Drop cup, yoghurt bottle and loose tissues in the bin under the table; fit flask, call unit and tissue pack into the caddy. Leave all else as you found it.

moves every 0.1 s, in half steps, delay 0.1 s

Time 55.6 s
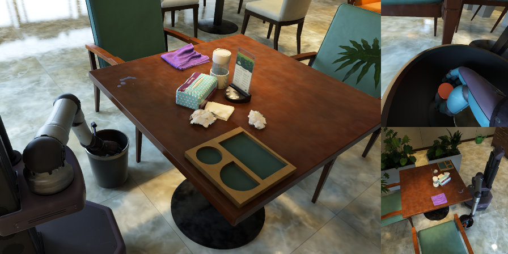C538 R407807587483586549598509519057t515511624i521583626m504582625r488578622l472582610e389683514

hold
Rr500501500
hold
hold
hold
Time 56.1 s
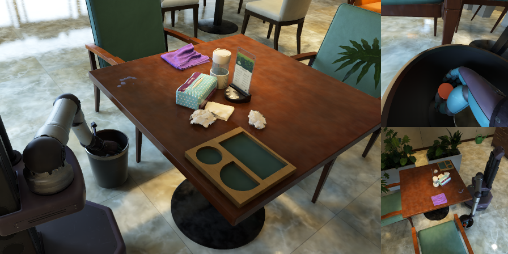C538 R407807587483586549598509520056t515511624i521583626m504582625r487583622l472585609e389683514

hold
R501498502
hold
hold
hold
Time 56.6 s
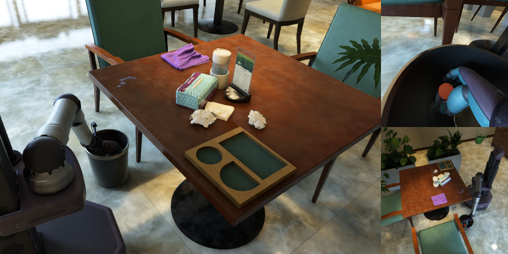C538 R407807587483586548598509520056t515511624i521583626m504582625r487583622l472585609e389683514

hold
R502490499e500494500
R502476499e500480500
R500460500e497464499
R499444498e500446500
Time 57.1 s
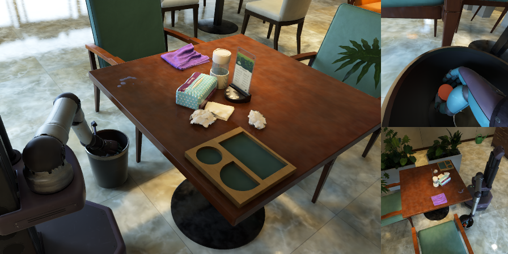C538 R408805588483586549598509519056t515511624i521583626m504582625r487583622l472585609e389682514

R499430498e499434503
R499434498e501436502
R500442500e500446500
R499446498e500450500
R499446498e502448499
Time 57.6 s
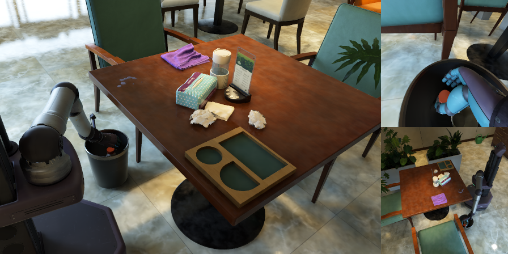C538 R407793588483586549598509519056t515511624i521583626m504582625r487583622l472585609e389670514

R499444498e500448500
R500446500e502450499
R500446500e502450499
R500444500e502448499
R499446498e502450499
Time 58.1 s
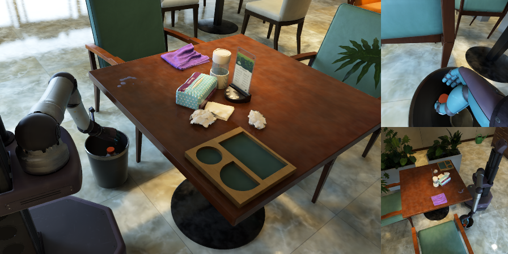C538 R407782587483586548598509520056t515511624i521583626m504582625r487583622l472585609e389659514

R500454500e501460497
R501472497
hold
hold
R500496500
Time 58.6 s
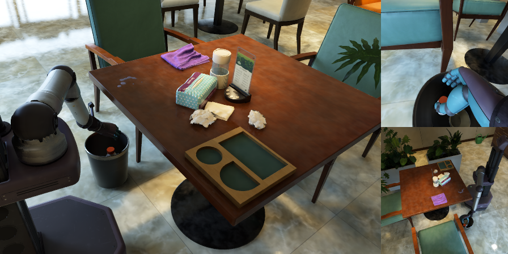C538 R408775587483586548598509519056t515511624i521583626m504582625r487583622l472585609e389652514

hold
hold
R499466498t500498500i500502500m500503500r500503500l500503500
R497432499t500486500i500514500m500514500r500515500l500513497
R491392499500504500500t500480500i500520500m500520500r500517500l500517494
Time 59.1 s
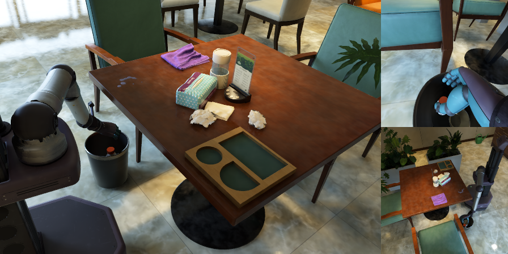C538 R408773587483586549598509519059t515510624i521584626m504584625r487585622l472587609e389651514

R485370500497508499500t500483499i500515499e496376500
R478358500497514499500t500492499i500507499r500508500e492372492
R474352500497516499500e496374486
R470352500497518499500
R468350501497520497500
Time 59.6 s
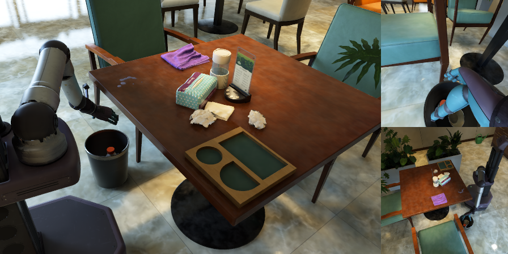C538 R404747588487586549599508512096t515490624i521603625m504603625r487604622l472603603e387628514

R465350500497522497500
R465350500495522498500
R470350500495522498500
R474350500495520498500e506416463
R478348499497520499500
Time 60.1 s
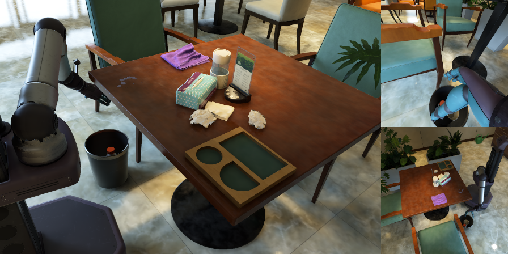C538 R398717588496587548600507497096t515490624i521603625m504603625r487604622l472603603e389606508

R484348498497518499500
R492348497497516499500
R503348497497516497500
R511350495497514497500
R520350491497512497500e514440455
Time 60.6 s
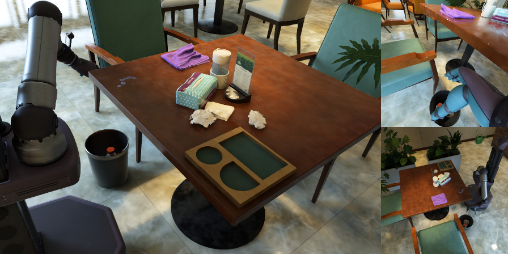C538 R396687588502588547599505485096t515490624i521603625m504603625r487604622l472603603e391590500

R530354489497512499500e516442452
R540356483497510499500e518444451
R557368471497510499500e525444446
R573380456498512496500e530442442
R588398441498514496500e531442435
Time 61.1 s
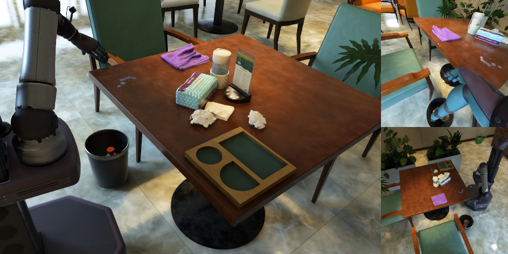C538 R404658585507589545597504477096t515490624i521603625m504603625r487604622l472603603e395578489

R596412429498514494500
R602426422498514494500
R606436416499516494500
R608444413499516494500
R609452408499516494500
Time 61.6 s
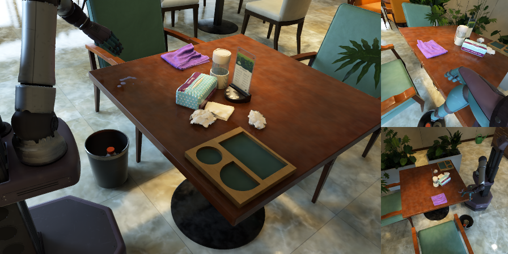C538 R424642570515589543595500468096t515490624i521603625m504603625r487604622l472603603e402566475

R609458408499516494500
R610462406499516494500
R610466406499516492500
R611470403499516492500
R608474402499516492500
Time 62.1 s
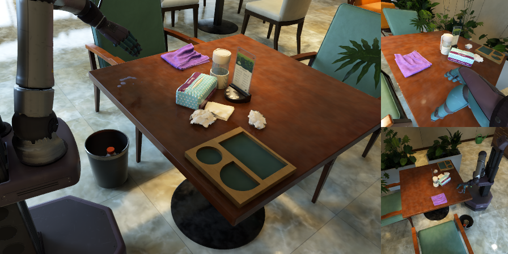C538 R447634552523588541591496458096t515490624i521603625m504603625r487604622l472603603e406559460

R610476401499516494500
R610478401499516494500
R610480401499516494500
R610480401499516494500
R610482401499516494500
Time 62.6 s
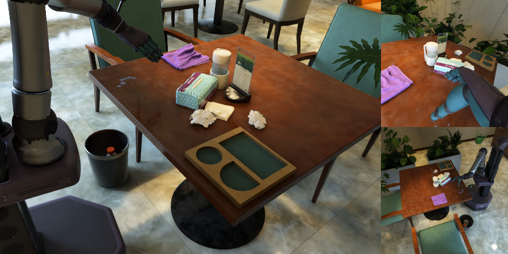C538 R470630532531587537585492448096t515490624i521603625m504603625r487604622l472603603e407555447

R610482401499516494500
R610484401499516494500
R610484401499516494500
R612484400499516492500
R612486400499516492500
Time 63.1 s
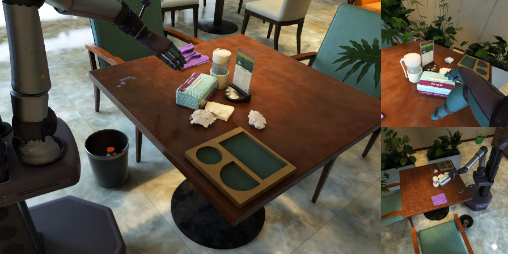C538 R493626513539586533579488439096t515490624i521603625m504603625r487604622l472603603e407554441

R613486402499516492500e508500503
R613488402499516494500
R613490402499516494500
R613490404501514493500
R613492404501514493500
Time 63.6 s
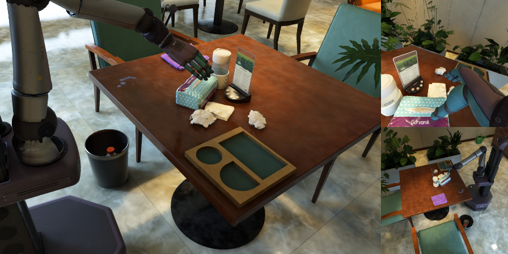C538 R516624493546584528571484431096t515490624i521603625m504603625r487604622l472603603e409554441

R616496405499514494500
R617502407499514494500
R617516413499512494500
R618530419499508494500
R615548434500506496500
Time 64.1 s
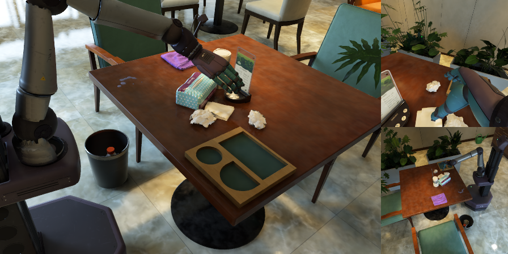C538 R540625475551583524564482425096t515490624i521603625m504603625r487604622l472603603e418556445

R609564449500506496500e589544547
R588574471e579546549
R561574491
R534552503
hold
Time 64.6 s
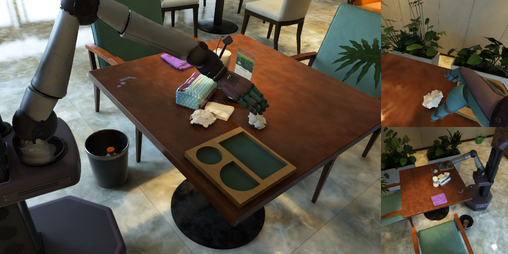C538 R559638467553582522561480423096t515490624i521603625m504603625r487604622l472603603e435564453

hold
hold
hold
R510524502
R522548506
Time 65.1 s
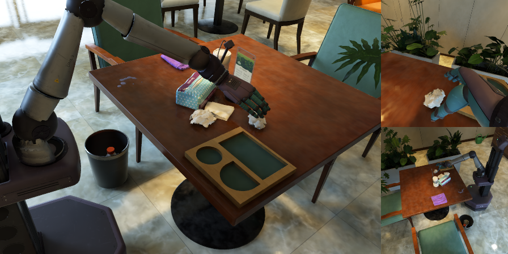C538 R560640468554581522561480423096t515490624i521603625m504603625r487604622l472603603e437566455

R531568511
R533570512
R531566511
R525556509
R518540506
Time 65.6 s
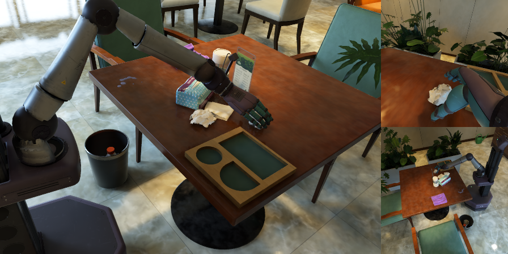C538 R566653470554582522561480423096t515490624i521603625m504603625r487604622l472603603e445573461

hold
hold
hold
hold
hold
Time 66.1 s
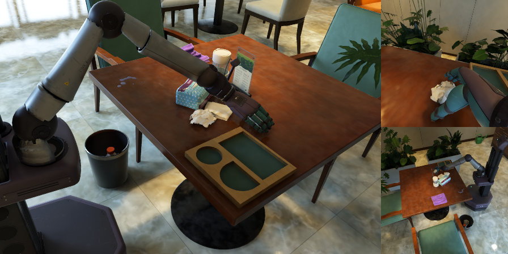C538 R568657470554581522561480423096t515490624i521603625m504603625r487604622l472603603e448576463

Rt500501500m500493500r500494500l500494503
Ri500493501m500483500r500484502l498491505
Ri501483503m500485501r498483502l496485506
Rt501502501i503483503m499487501r497483501l497485505
Rt503517501i502483501m499488500r498483499l498484504
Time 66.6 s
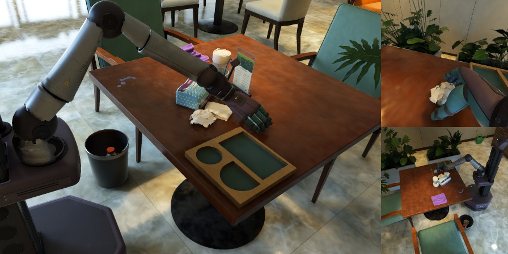C538 R568657471554581522561480423084t515490624i522591627m504587626r486587624l470588610e448576463

Rt504525502i500483500m500487500r500483498l498487502
Ri499483499m500487499r502484497l497491501
R499498498i498483497m501488498r502486497l498495500
Ri498483496m501487498r502487497l499500500
Rt499506500i499484496m501488498r502488497
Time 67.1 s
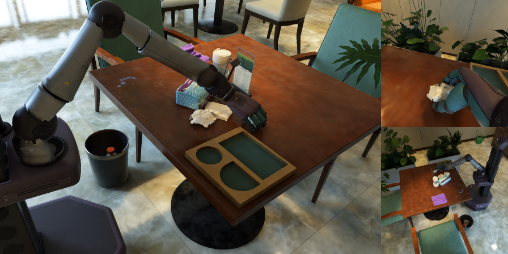C538 R568657470554581522561480423043t520510626i522566627m503570625r486563621l468567613e448576463

Ri499486496m501488497r502488497l499503500
Ri499487496m501488497r501489497l499502500
Rm500488496l500501500
Rm500489496l500499500
Rr501497498
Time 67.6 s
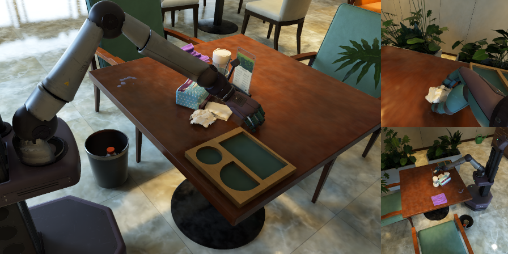C538 R568657470554581522561480423035t521505626i521554624m504555623r488550618l467570613e448576463

Rl500499500
Rl500501500
Rl499503500
Rl499502500
Rl500499500
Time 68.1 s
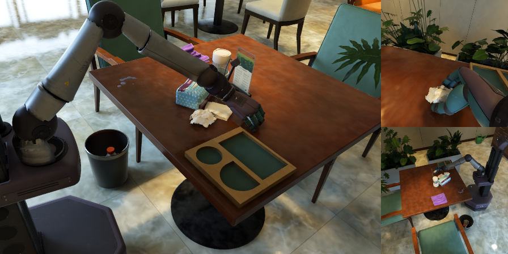C538 R568657470554581522561480423034t521505626i521554624m504553623r488550617l467570613e448576463

hold
Rl501498500
Rl500499500
Rl499500500
Rl500500499
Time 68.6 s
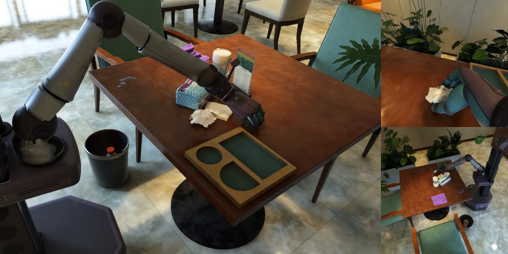C538 R568657470554581522561480423034t521505626i521554624m504553623r488550617l467569613e448576463

Rl499502500
hold
hold
hold
hold
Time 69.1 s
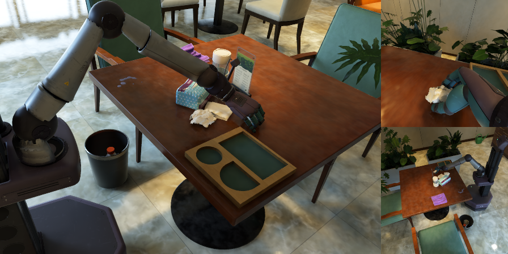C538 R568657470554581522561480423034t521505626i521554624m504553623r488550617l466571613e448576463

hold
hold
hold
hold
R499468498e492490492
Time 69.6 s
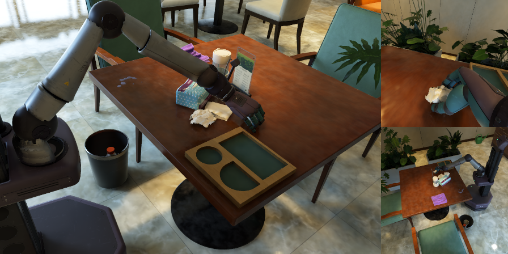C538 R568657470554581522561480423034t521505626i521554624m504553623r488550617l466571613e448576463

R497434499
R487396505498498501500
R472380516
R445384534499496503500
R419402550499494503500
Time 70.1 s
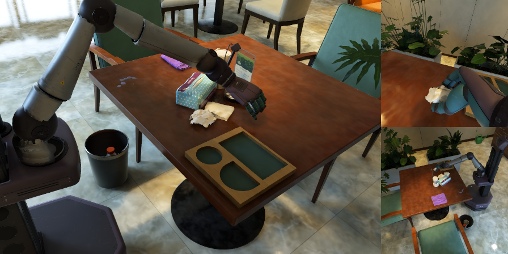C538 R566641472553582522562480424034t521505626i521553624m504553623r488550617l466571613e443571458

R397424563498492505500
R384440571498492505500e417458483
R380456575498490505500
R376468577498490505500
R376478577498490505500
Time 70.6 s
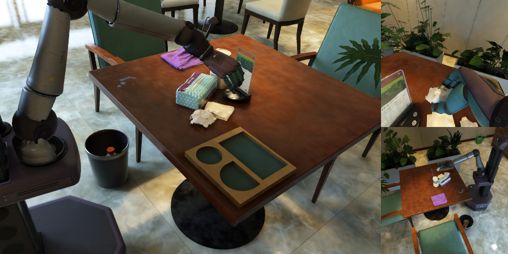C538 R545627485550583523566481428034t521505626i521553624m504553623r488550617l466571613e428561453

R375484579500490504500
R376490581500490504500
R374494582500490504500
R376498581498490505500
R375500584498488505500
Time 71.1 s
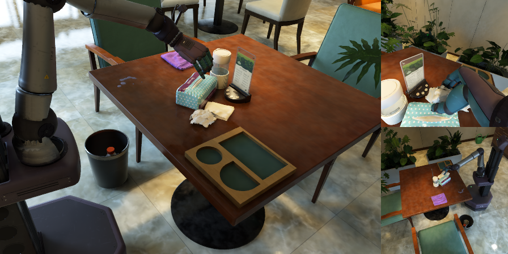C538 R519625502546585526572482432034t521505626i521553624m504553623r488550617l466571613e416556448

R377504583498488505500
R376504581500488504500
R376506581500490504500
R376506581500490504500
R377508583497490503500e482504525
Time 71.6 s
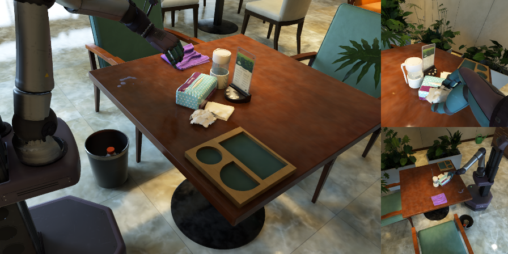C538 R497626518542586528577483438034t521505626i521553624m504553623r488550617l466571613e410555448

R377510583497488503500
R377512583497488503500
R378512580500488504500
R378514580500490504500
R378516582500490504500
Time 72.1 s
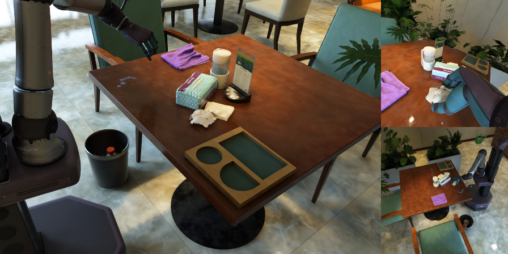C538 R469628537537588530582485445034t521505626i521553624m504553623r488550617l466571613e407556453

R377520583500488504500
R378522582500488504500
R378528580500488504500
R379532578500488504500e474532567
R381540577500488504500e469536570
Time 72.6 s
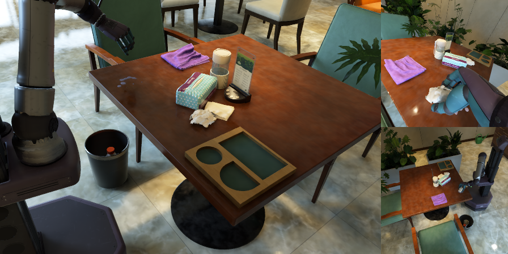C538 R445633554532589532586487451034t521505626i521553624m504553623r488550617l466571613e405560464

R380544575500488504500
R382552574500488504500
R384560571500486504500
R391572566500486504500
R396582562499486503500
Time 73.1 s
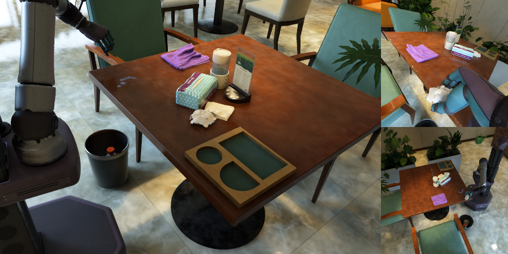C538 R423642568527590534590489458034t521505626i521553624m504553623r488550617l466571613e399569479

R405596553501488502500
R415608545501488502500
R427622533502488504500e463564557
R439630526502486504500e465562552
R451636518502484504500e469562546
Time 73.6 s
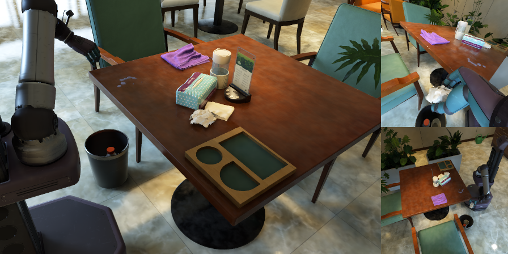C538 R402664580522591536594490467033t521505626i521553624m504553622r488550617l466571613e392581493

R458640514500480504500e477562542
R468644507500476504500e484560539
R475646502498472505500e487558536
R486646497498468505500
R492648492499466507500
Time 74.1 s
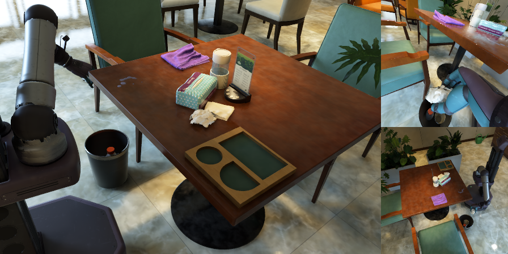C538 R395694583514591538598493481033t521505626i521553624m504553622r488550617l466571613e387594501

R502648488499462507500
R508648483497458508500
R516646480497456508500e500560526
R521644478497454508500e498564525
R523644477497454508500e494574527
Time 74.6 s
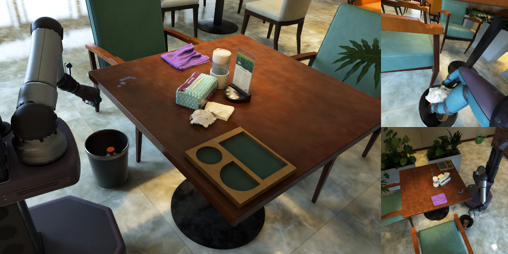C538 R395724581499592538600497509033t521505626i521553624m504553622r488550617l466571613e387605508

R525644476497454508500e494584527
R523646477496456506500
R522646480496460506500
R515646485498470505500
R511644489499480503500
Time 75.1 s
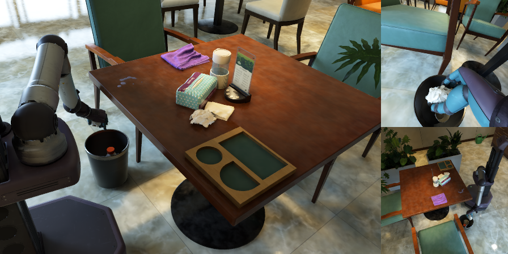C538 R399754577484593533592503538033t521505626i521553624m504553622r488550617l466571613e386622513

R506636493501490502500
R503626497
R502606499e499614494
R500586500
R500554500
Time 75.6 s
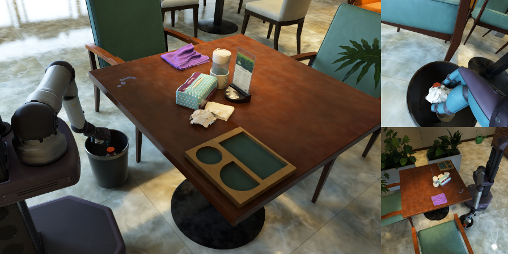C538 R400780575480593531590504544033t521505626i521553624m504553622r488550617l466571613e388648514

hold
hold
hold
hold
Rt495491500i501526505m500519505r499525507l501515497
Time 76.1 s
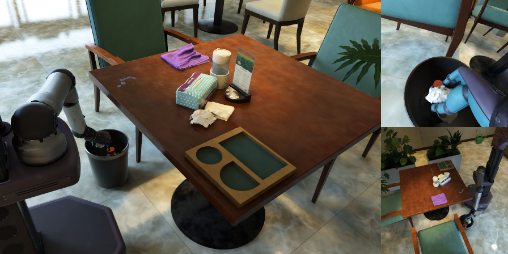C538 R400785576481593532590504544033t521505626i521553624m504553622r488550617l466571613e388655513

Rt492478496i499565495m501568497r501567500l505532490
Rt492480494i498564489m502569491r503568493
Rt496488496i499530492m502541490r503539491
Rt501500500i500497501m500499500r499503499l501508496
Rt502505502i501488506m499484506r498489505l500505497
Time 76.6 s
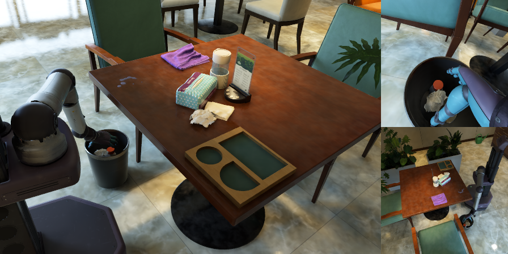C538 R400785576481593532590504544096t513482621i520617619m505623619r490620616l472600605e388655513

Rm499486505r498489505
hold
hold
Ri500499500r500499500
hold
